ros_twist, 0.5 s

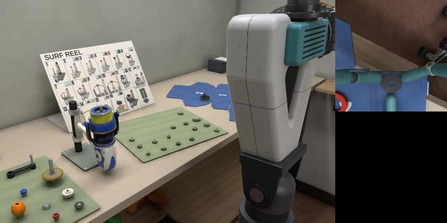R 265 -483 -19, 0 -1 -100, 5 100 -1, 33, tips 0 -22 166, 20 12 167, -20 11 167. Camera -204 550 486, 63 -67 -39, -73 -69 1

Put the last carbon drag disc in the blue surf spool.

twist: {linear: {x: 0.000, y: 0.000, z: 0.000}, angular: {x: 0.00, y: 0.00, z: 0.00}}
gripper: {position: 0.027}
thumb: {thumb_x: 0.000, thumb_y: 0.004, thumb_z: 0.001}
index: {index_x: -0.006, index_y: -0.004, index_z: 0.001}
middle: {middle_x: 0.006, middle_y: -0.001, middle_z: 0.001}
